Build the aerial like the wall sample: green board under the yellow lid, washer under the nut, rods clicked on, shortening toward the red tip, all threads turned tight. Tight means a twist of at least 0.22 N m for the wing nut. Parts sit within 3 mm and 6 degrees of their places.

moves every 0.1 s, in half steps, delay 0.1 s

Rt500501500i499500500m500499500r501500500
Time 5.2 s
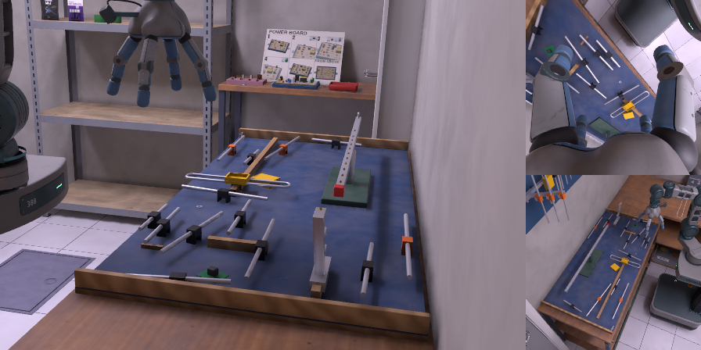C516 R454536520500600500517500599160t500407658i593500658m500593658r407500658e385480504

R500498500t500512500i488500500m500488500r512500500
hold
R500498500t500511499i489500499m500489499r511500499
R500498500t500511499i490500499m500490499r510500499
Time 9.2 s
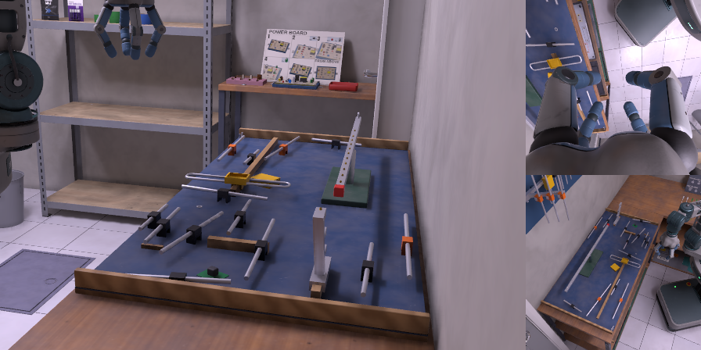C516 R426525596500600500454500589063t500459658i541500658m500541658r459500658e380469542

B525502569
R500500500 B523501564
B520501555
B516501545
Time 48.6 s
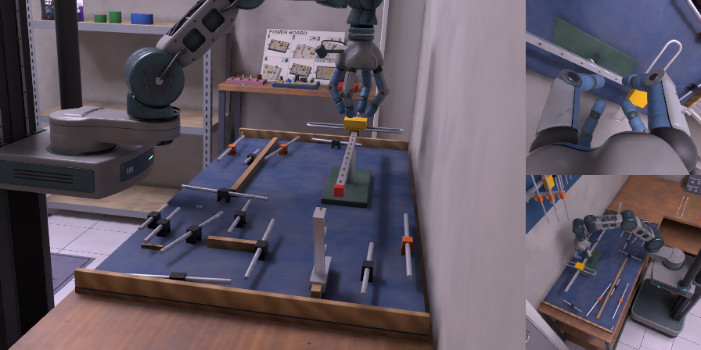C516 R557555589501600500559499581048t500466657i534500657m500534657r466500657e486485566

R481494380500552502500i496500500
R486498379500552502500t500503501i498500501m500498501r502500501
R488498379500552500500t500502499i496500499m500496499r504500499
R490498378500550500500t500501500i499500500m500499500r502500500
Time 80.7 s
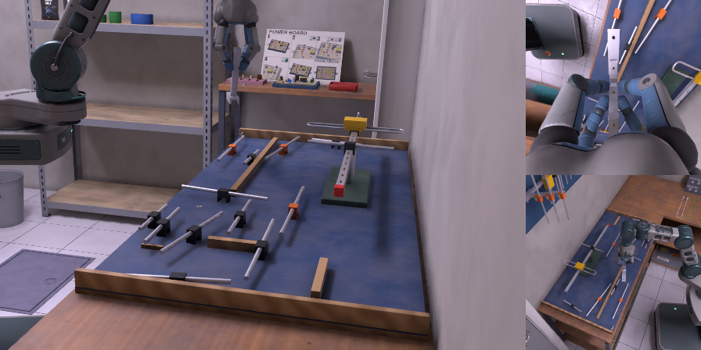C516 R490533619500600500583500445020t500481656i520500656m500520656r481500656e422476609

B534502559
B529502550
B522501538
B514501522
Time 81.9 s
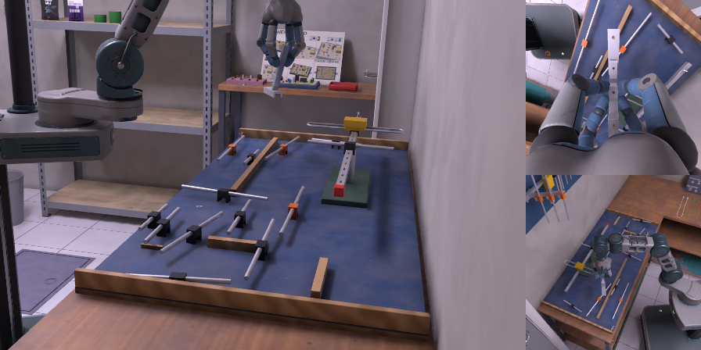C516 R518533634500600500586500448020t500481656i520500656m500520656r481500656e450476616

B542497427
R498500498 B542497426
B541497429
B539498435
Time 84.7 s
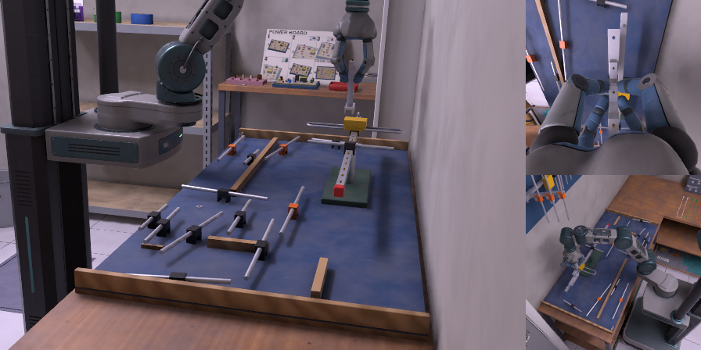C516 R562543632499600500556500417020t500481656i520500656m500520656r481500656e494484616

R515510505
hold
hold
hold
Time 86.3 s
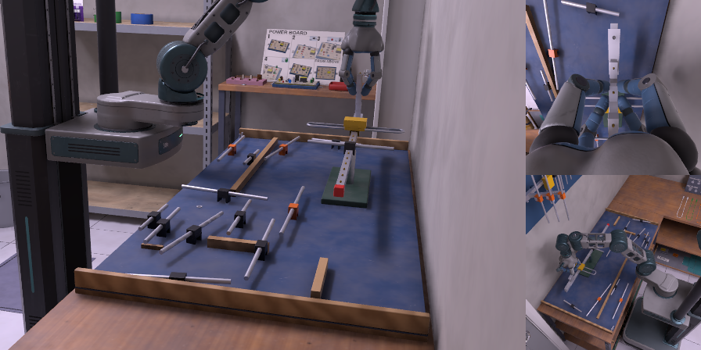C516 R565550634500600500555500417020t500481656i520500656m500520656r481500656e495485616

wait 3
Rt500506497i488499494m500488494r512499494
Rt500501500i499500500m500499500r501500500
Rt500498500i502500500m500502500r498500500
Rt500496500i504500500m500504500r496500500
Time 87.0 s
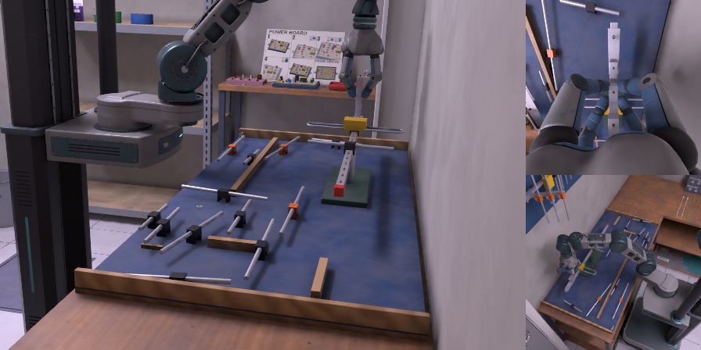C516 R565551633500600500555500417024t500479657i522500656m500522657r479500657e495485616

Rt500490500i509500500m500509500r490500500
Rt500486500i513500500m500513500r486500500
Rt500490501i509500501m500510501r490500501
Rt500496501m500505501
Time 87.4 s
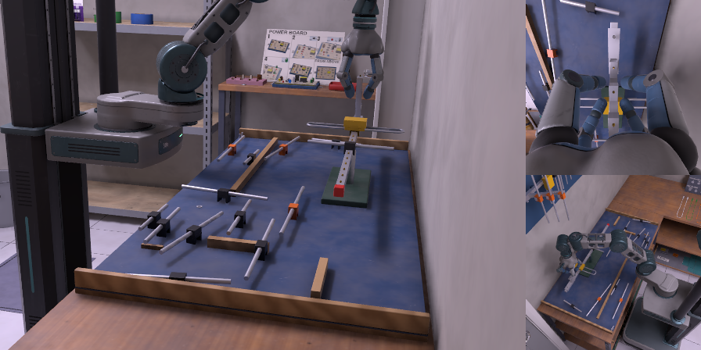C516 R565551633500600500555500417046t500467656i532500657m500532657r468500657e495485616

hold
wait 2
R499486504
R500470508
R502444513
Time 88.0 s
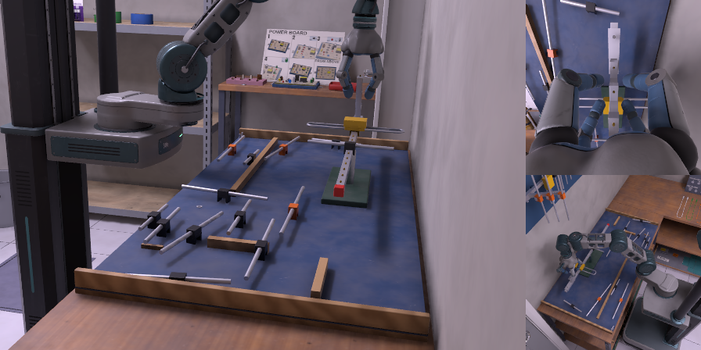C516 R565550634500600500555500417050t500466657i535500657m500535658r465500658e495485616

R499424516
R487422512500502500500
R473436505t500506500i495500500m500494500r506500500
R453462489t500512500i489500500m500488500r512500500
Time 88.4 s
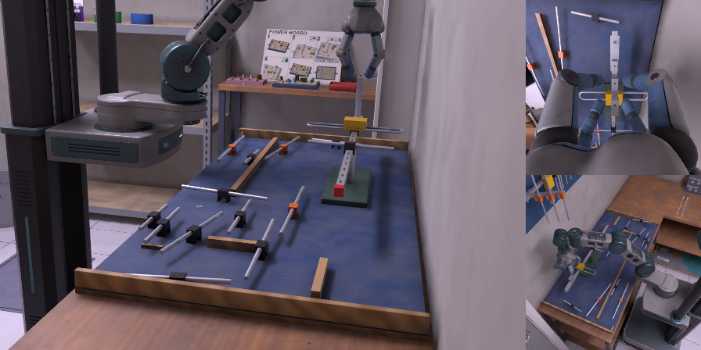C516 R564534637500600500555500416050t500466657i534500657m500535658r466500658e494483619

R435490477t500512500i488500500m500488500r513500500
R416516461500502500500t500512500i488500500m500487500r513500500
R405536446t500505500i495500500m500494500r506500500e402464429
R403552436500502500500t500504500i495500500m500494500r505500500e405474426
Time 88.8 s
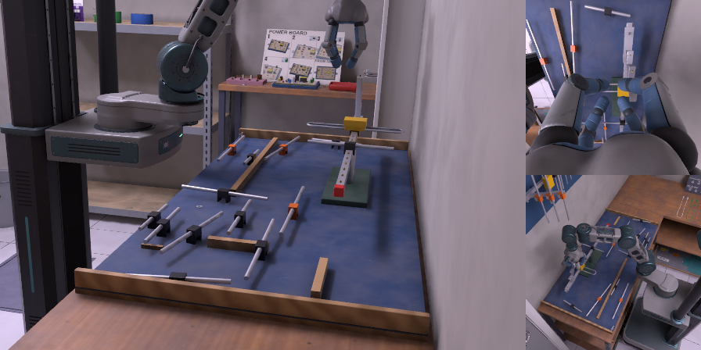C516 R549534631501600500554500416021t500481658i521500657m500520658r480500658e477474609

R406558430t500502499i497500499m500497498r504500498e410478431
R413558425502502502500t500507497i490500496m500490495r511500495
R418556418t500503499i496500498m500496498r504500498
R424556409t500506498i491500496m500490496r509500496
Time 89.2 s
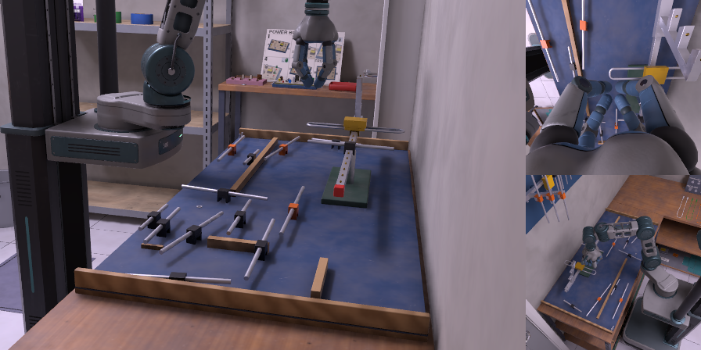C516 R532544618501600500553499415011t500485656i517500656m500515656r486500656e462471598

R429554404500502502500t500509495i486500492m500485492r514500492
R432550401t500496502i503500503m500505503r495500503
R432548401m500506503r494500503
R430548400i505500503
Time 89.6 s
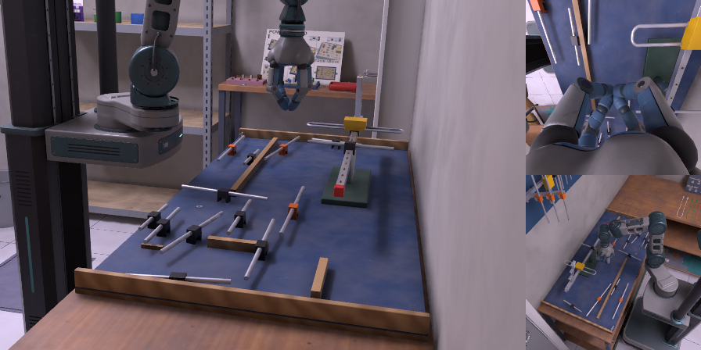C516 R514558595500600500552500415007t500486656i513500655m500513656r488500656e445469587

R430548400
R428548402500502500500
R425548405
R423550407
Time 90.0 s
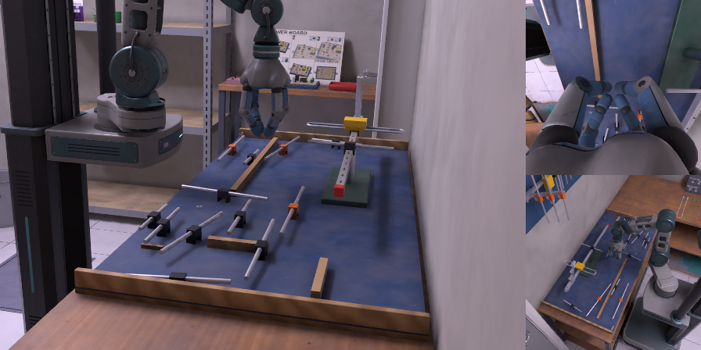C516 R499568574500600501552500414014t500483658i516500657m500516657r484500657e435469582

R422550409
R420550411498502500500
R421550415e476504467
R427548424e483508462
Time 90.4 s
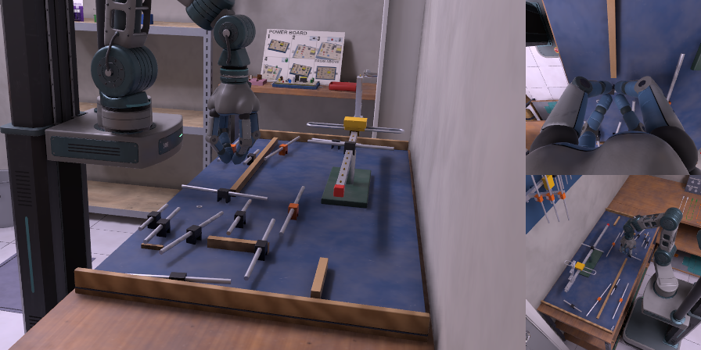C516 R485578557501600500551500414014t500483658i517500657m500516657r484500657e430469578

R438542434500502500500
R456530454
R475520474
R488510489
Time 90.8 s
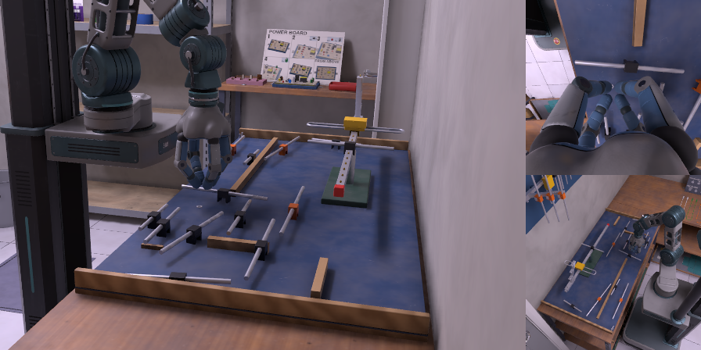C516 R471587542501600501550500414014t500483658i517500657m500516657r484500657e428471570

hold
hold
hold
hold
hold
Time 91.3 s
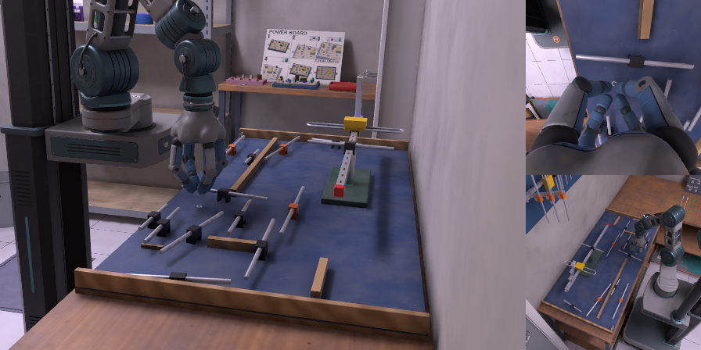C516 R470588541501600500550500414014t500483658i517500657m500516657r484500657e428471570

R502500500
hold
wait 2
R501510496496500499500
R504522493493500496500
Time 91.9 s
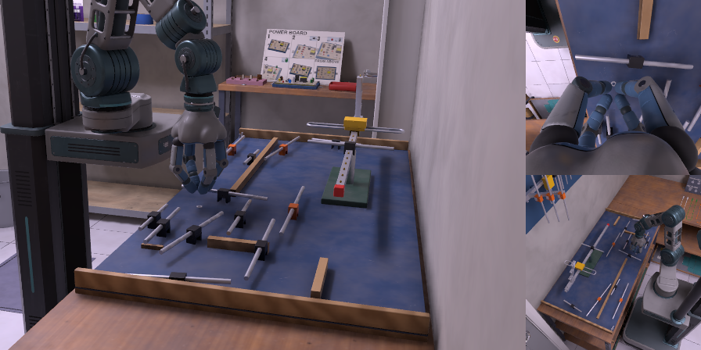C516 R470588541501600500550500413014t500483658i517500657m500516657r484500657e429471570

R503534496492500498500
R500538500496500499500
R500530500
R498520500
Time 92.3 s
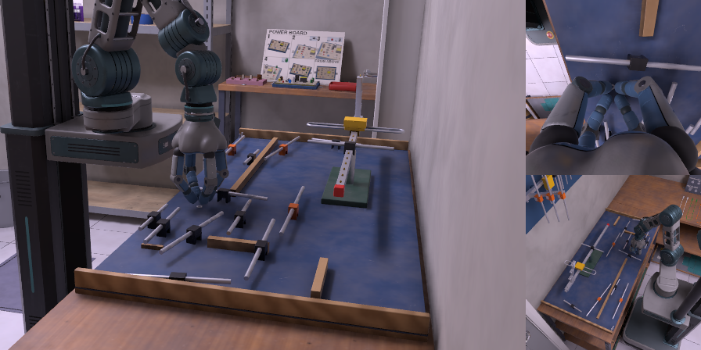C516 R470595541502600496550496414014t500483658i517500657m500516657r484500657e434473567

R500510500
hold
R500508498
hold
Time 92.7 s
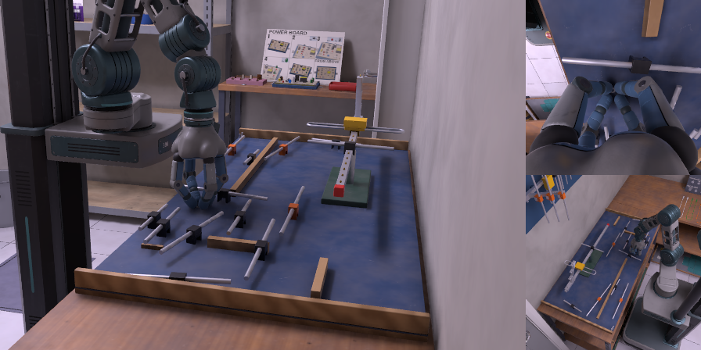C516 R470596541502600496550496414013t500484657i516500657m500516657r484500657e434473567

Rt500500501
Rt500506500i501500502m500501502r498500502
Rt500523497i505500505m500503506r495500505
Rt500536490i512500510m500507509r488500510
Rt500539483i506500508m500513509r491500509
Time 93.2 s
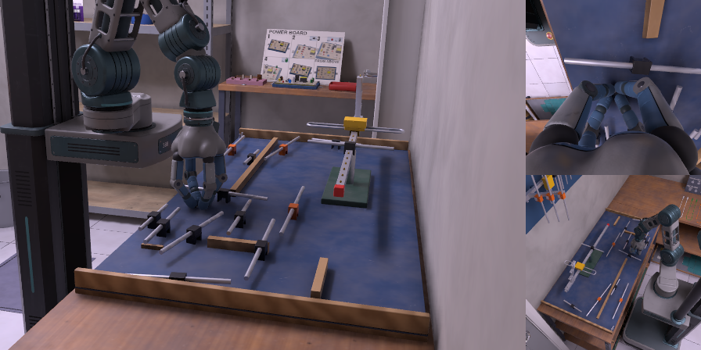C516 R470596541502600496550496414000t500497657i516500659m500516660r484500659e434473567

Rt500529483i511500507m500511507
Rt500522484i512500505m500510504r492500504
Rt500518487i501500501m500502501r496500502
Rt500514488i483500493m500482491r517500493
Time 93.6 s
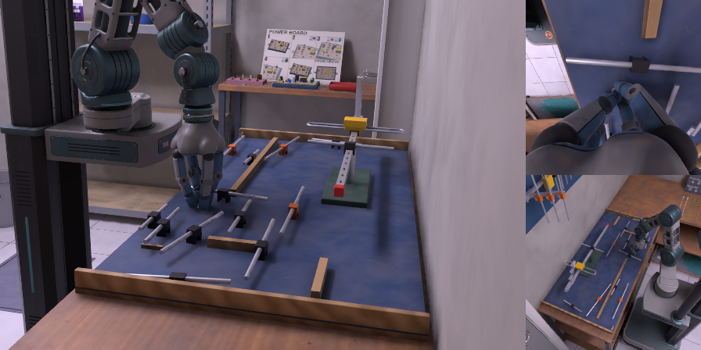C516 R470594541503600495550495414000t500508656i515500664m500519666r486500665e433472568

Rt500500496i439500439m500438439r562500436
Rt500485502i445500373m500443373r554500370
Rt500473506i463500358m500461356r535500354
Rt500478505i464500358m500472352r526500348
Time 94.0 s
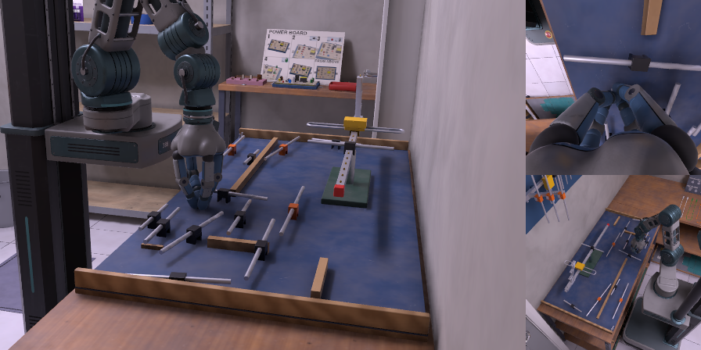C516 R470595540502600495550495413000t500505651i510500662m500513661r490500662e433472567

Rt500481505i469500355m500474353
Rt500481507i470500356m500476355
Rt500481508r525500351
Rt500479511m500478358r524500352
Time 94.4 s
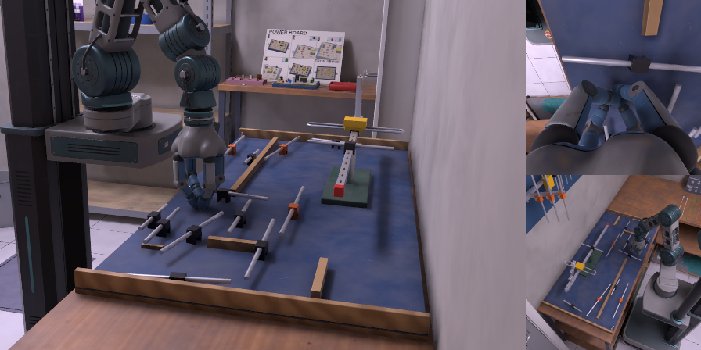C516 R470596540502600496550495414000t500503644i509500658m500511657r491500658e434473567

Rt500478512i472500359
Rr523500355
Ri473500361m500474365
R500504502i474500362m500476365r522500356
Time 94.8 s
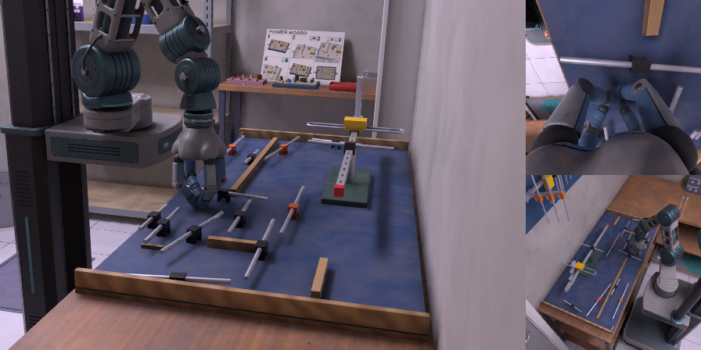C516 R470597540502600496550495414000t500503639i508500654m500511653r492500654e434473567

R500504500t500477516r521500357
R500504500i475500363r528500361
R500504500t500476518m500477363r524500362
R500504500t500475519i476500364m500479363
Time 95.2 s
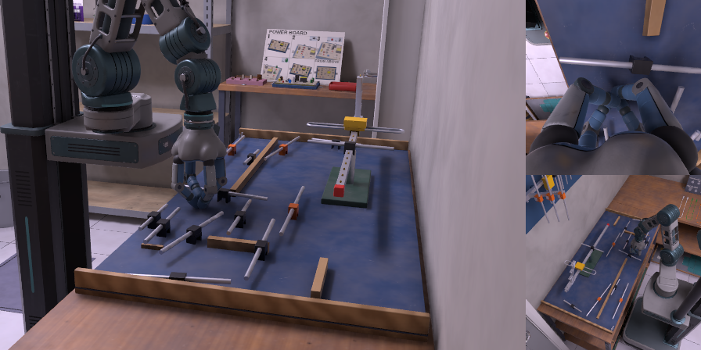C516 R470598540502600496550495414000t500503637i507500652m500511651r493500652e435473566

Rt500475519m500476367r523500362
Ri477500365m500478364
R500498500m500475367r522500363
R500492500i478500365m500478364
R500478500504500503500m500475367
R500466500507500504500m500478363
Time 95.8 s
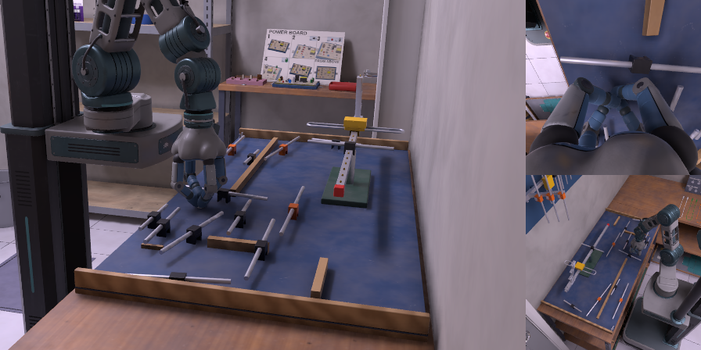C516 R470596540502600496550496414000t500503637i507500652m500511651r493500652e434473567

R502462500505500503500m500475366
R500466500m500472367
R502478500m500477363
Rm500474366
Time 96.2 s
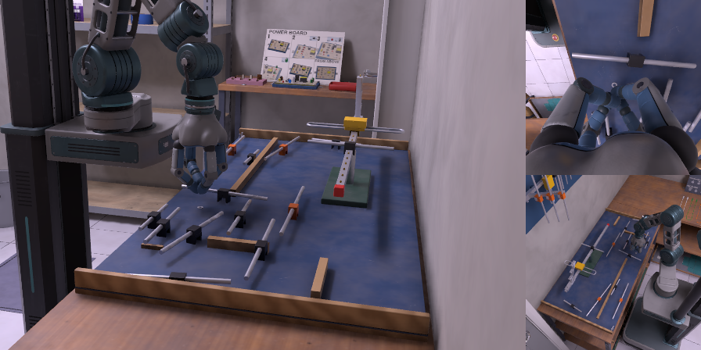C516 R470589540500600499550499414000t500503637i507500652m500511651r493500652e430471569

Rm500478363
Rm500475366
R500498500m500478363
R500490500m500475366
R500480500m500478363
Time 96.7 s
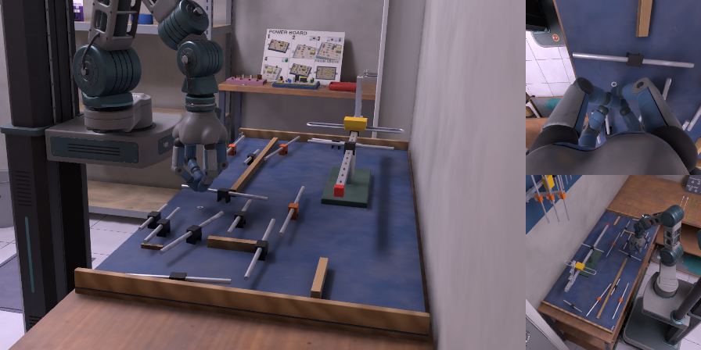C516 R470588541500600499550500413000t500503637i507500652m500511651r493500652e430471570

R500476500m500475366
R500480500m500472366
R500488500m500477363
Rm500474366r522500363
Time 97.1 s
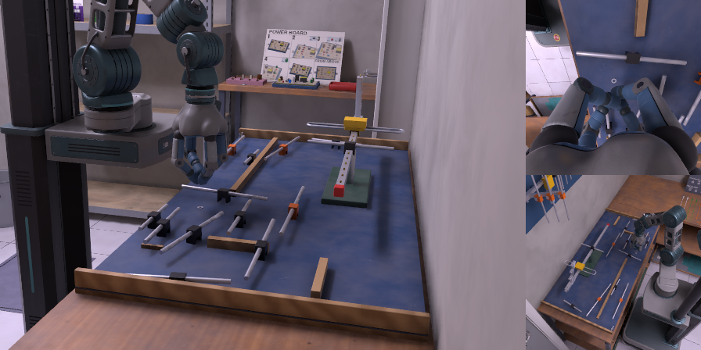C516 R470584540500600499550499414000t500503637i507500652m500511651r493500652e426470572

Rm500477363
Rm500475366
Ri474500370m500464372r520500361
Rt500463523i460500396m500454399r537500385
Rt500440526i458500448m500455450r546500437
Rt500418523i492500495m500490496r518500487
Rt500403520i551500514m500548515r464500513
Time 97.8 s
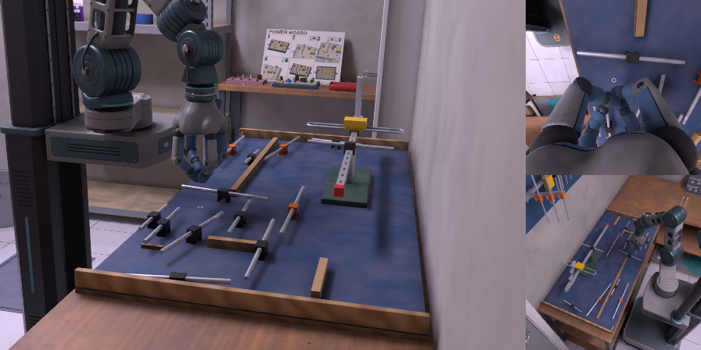C516 R470583540500600499550499414000t500500638i509500653m500511652r492500653e426470572

Rt500408519i587500505m500579509r422500509
Rt500449494i579500502m500572505r416500504
Rt500485495i547500492m500547492
Rt500495498i517500493m500523492r474500491
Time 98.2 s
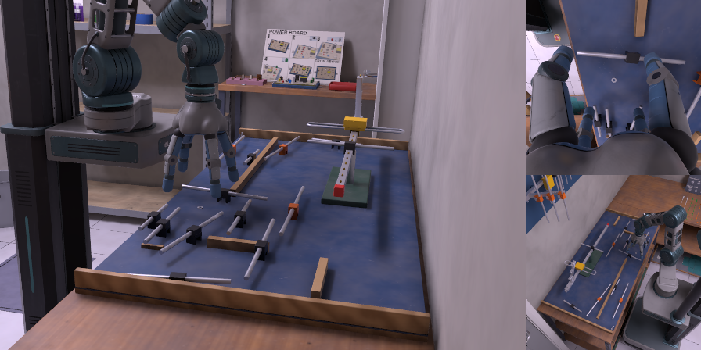C516 R470583540500600499550500414160t500404656i590500661m500585662r413500662e426470572

Rt500506500i500500497m500506495r497500496
Rt500514501i490500499m500492498r509500498
Rt500513501i489500499r511500499
Rt500513500m500492498
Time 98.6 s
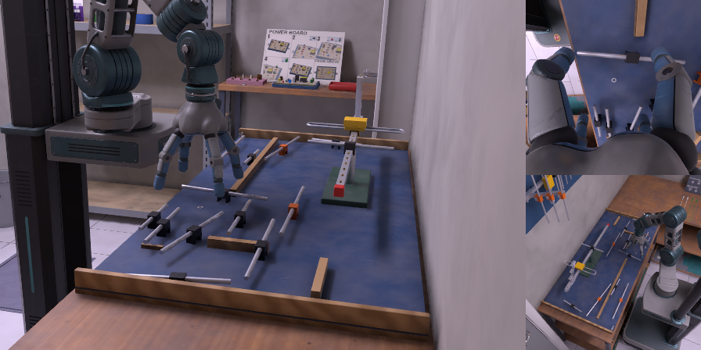C516 R470583540500600499550500414151t500416657i585500659m500585659r415500659e426470572

Rt500512500i492500499m500492499r508500499
Rt500512500i491500499m500490499r509500499
Rt500513500i490500499m500489500r510500499
Rt500513500i490500500m500489500r511500500
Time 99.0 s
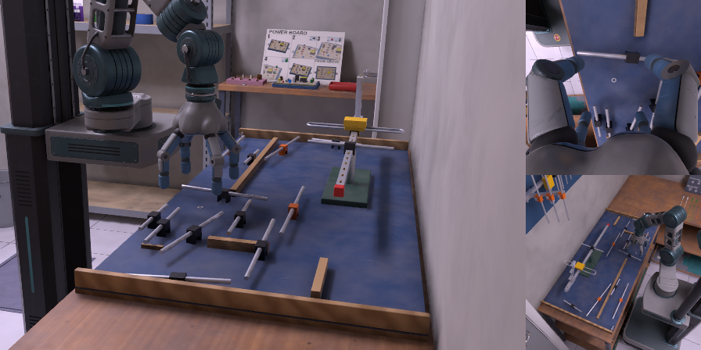C516 R470583540500600499550500414128t500429657i576500658m500576657r424500658e426470572

Rt500513500i489500500m500488500r512500500
Rt500513501i488500500m500488500r512500500
Rt500513501i488500500m500488500r512500500
Rt500512500i488500500m500488500r512500500
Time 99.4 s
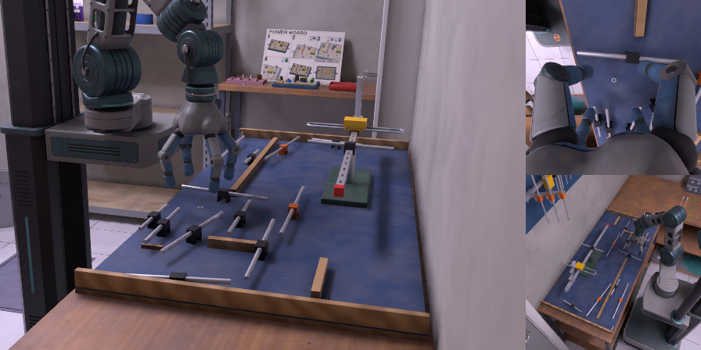C516 R470583540500600499550500413093t500448658i561500658m500560657r439500658e426470572

Rt500512500i488500500m500488500r512500500
Rt500513500i488500500m500488500r512500500
Rt500512500i488500500m500488500r512500500
Rt500513500i488500500m500488500r512500500
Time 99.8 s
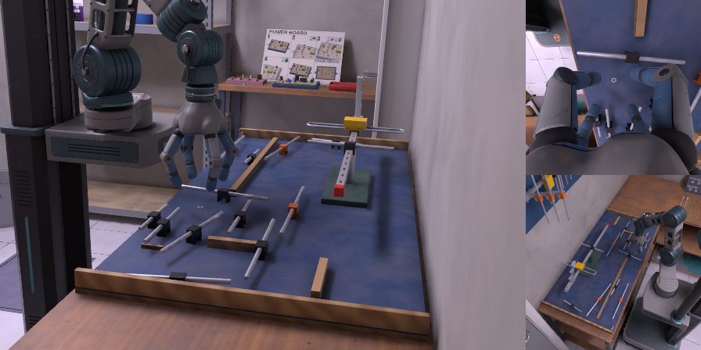C516 R470583540500600499550500414066t500462658i549500658m500548658r452500658e426470572

Rt500513500i488500500m500488500r512500500
Rt500513500i487500500m500488500r513500500
Rt500511500i487500500m500488500r513500500
Rt500506500i487500500m500488500r513500500
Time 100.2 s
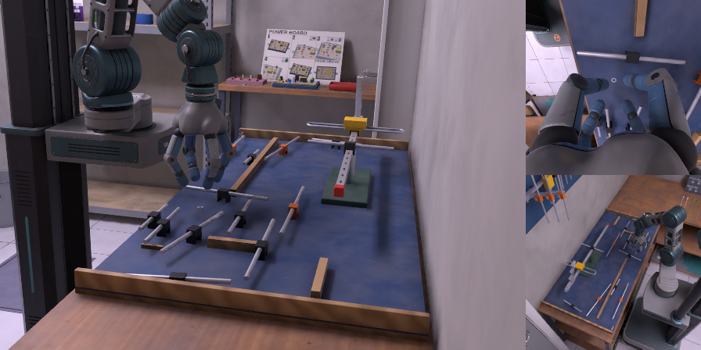C516 R470583540500600499550500413036t500479658i534500658m500533658r467500658e426470572

Rt500503500i487500500m500487500r513500500
Rt500502499i493500499m500493499r506500499
Rt500505498i494500497m500494497r506500497
Rt500501500i495500500m500495500r505500500
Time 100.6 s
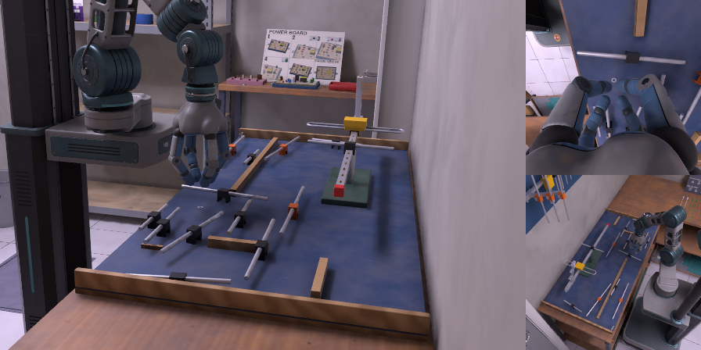C516 R470583540500600499550500413018t500484657i521500657m500521657r479500657e426470572

Rt500504498i492500497m500493497r508500497
Rt500509495i485500493m500485493r515500493
Rt500498501i500500501m500500501r500500501
hold
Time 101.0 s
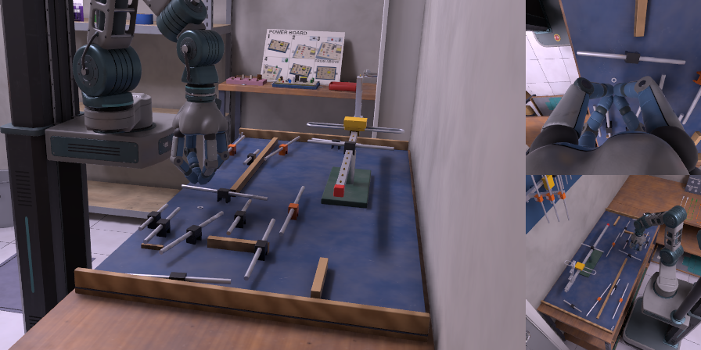C516 R470583540500600499550500414004t500489655i512500654m500512654r488500654e426470572

Ri504500503
R500502500
Rt500499500
hold
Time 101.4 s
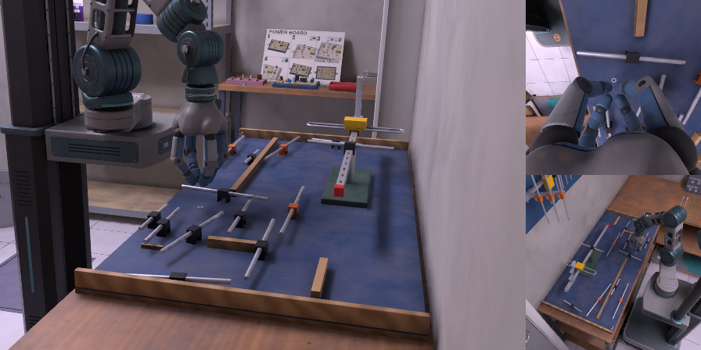C516 R470584540500600499550500414014t500484657i516500657m500516657r484500657e427470572

hold
hold
R500502500
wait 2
R500502500
hold
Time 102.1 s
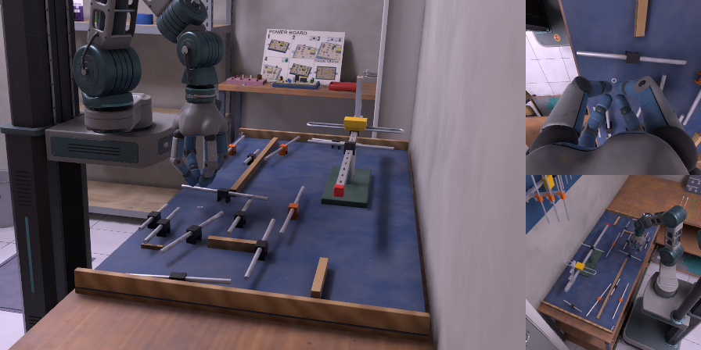C516 R470584540500600499550500413014t500484657i516500657m500516657r484500657e427470571

R500502498
hold
R500502500
R500502500
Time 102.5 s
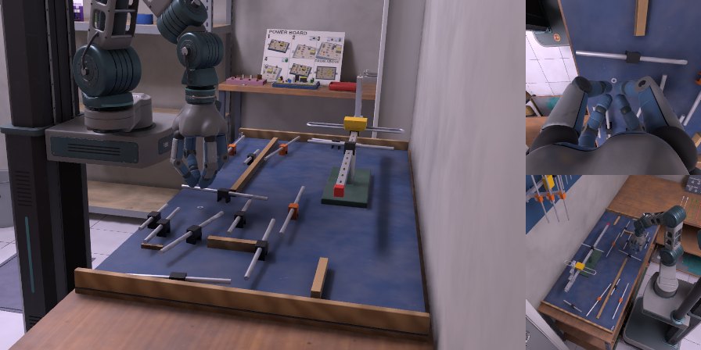C516 R470584540500600499550500414014t500484657i516500657m500516657r484500657e427470571

R500502500
R500502500
R500504500
hold
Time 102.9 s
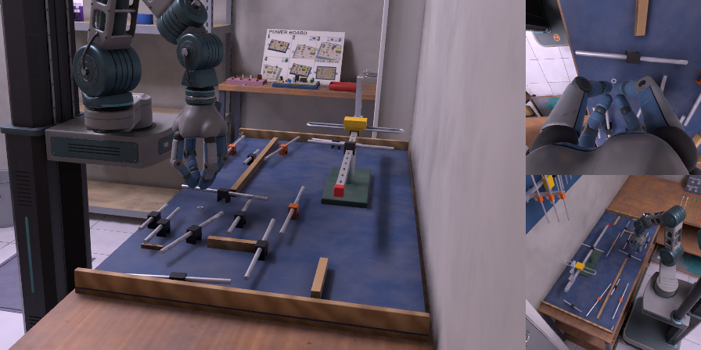C516 R470585540500600499550499413014t500484657i516500657m500516657r484500657e427470571

R500504500
hold
R500502500
R500502498
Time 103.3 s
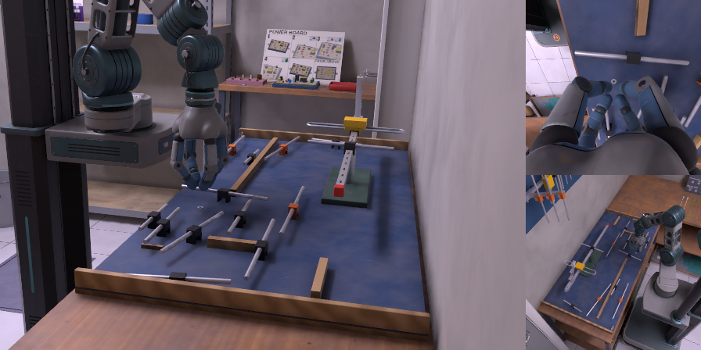C516 R470586540500600499550500413014t500484657i516500657m500516657r484500657e428470571

R500504498
hold
R500502500
R500502500
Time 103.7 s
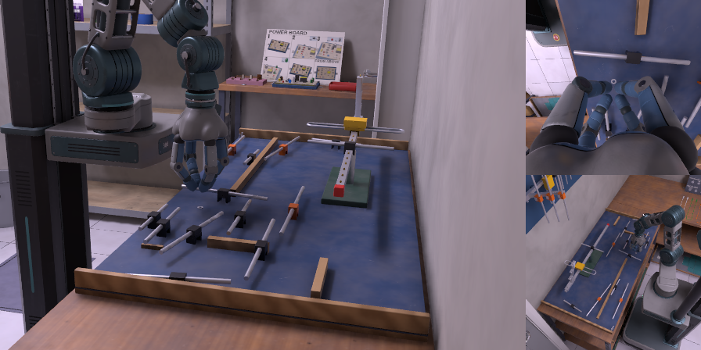C516 R471586540500600499550500413014t500484657i516500657m500516657r484500657e429471570

R500504500
hold
hold
R500502500
hold
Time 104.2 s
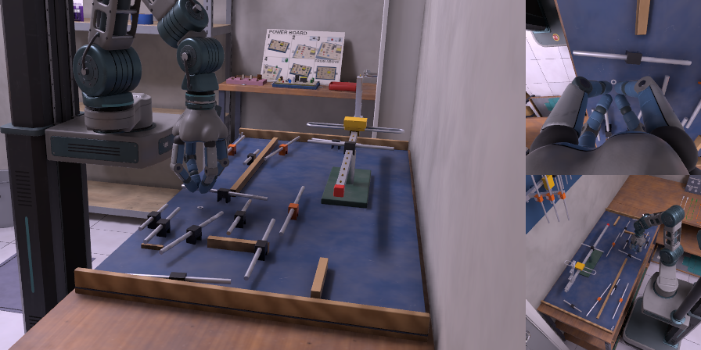C516 R471587540500600499550499414014t500484657i516500657m500516657r484500657e429471570

hold
hold
R500502502
hold
hold
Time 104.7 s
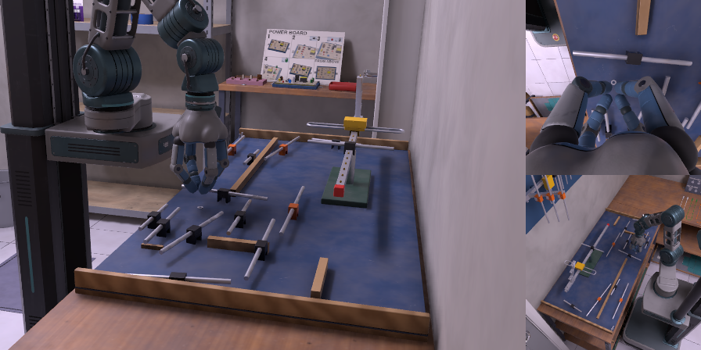C516 R470588540500600499550500414014t500484657i516500657m500516657r484500657e429471570

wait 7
R503512496498500498500
R503524495495498495500
R503536496
R500538498
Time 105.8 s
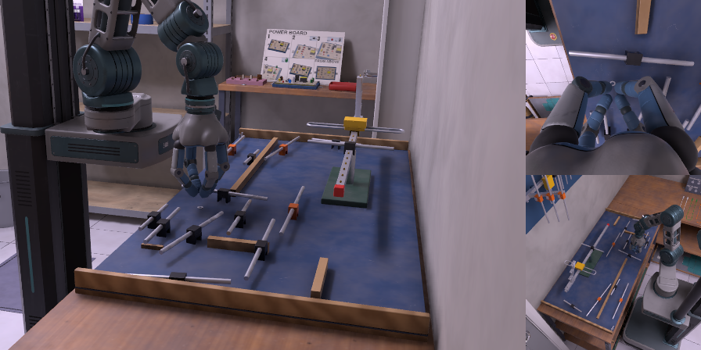C516 R471591539502600497551497414014t500484657i516500657m500516657r484500657e432472568

R500534500
R500522500
R500510500
hold
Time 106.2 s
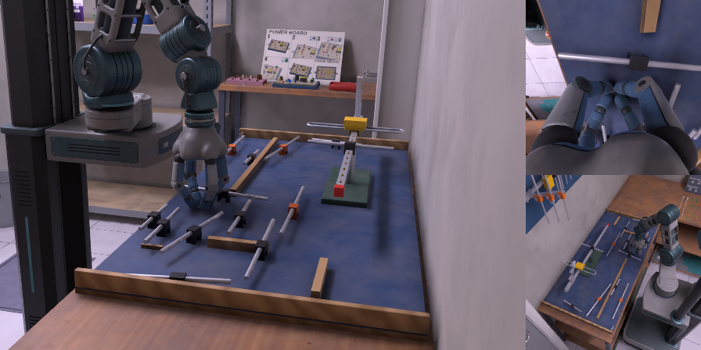C516 R471596539502600497551497414013t500484657i516500657m500516657r484500657e435473566

hold
Rt500502500i500500501m500500501
Rt500512500i503500505m500502505r497500505
Rt500531493i513500509m500506508r487500509
Rt500542485i511500509m500507508r489500510
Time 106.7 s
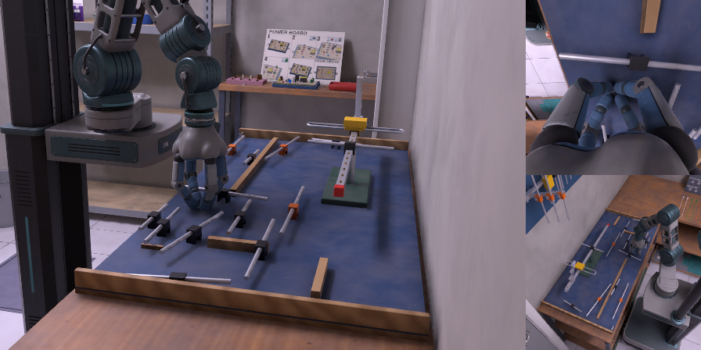C516 R471596539502600497551497414001t500496657i515500660m500516661r485500660e435473566

Rt500534484i508500507m500509507r492500507
Rt500527483i510500506m500506504r489500506
Rt500521484m500505502r489500504
Rt500511491i498500500m500493498r502500500
